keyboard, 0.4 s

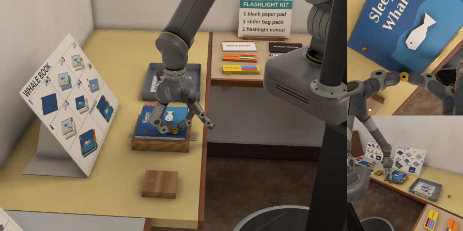R -2 736 1133, 0 100 0, 89 0 46, 14, tips 0 -21 158, 30 108 170, 0 16 160, -30 104 173. Base. Camera 804, -1 52 85, 100 1 0

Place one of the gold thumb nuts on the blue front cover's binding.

> f3 s2 x13 middle 0 0 -1
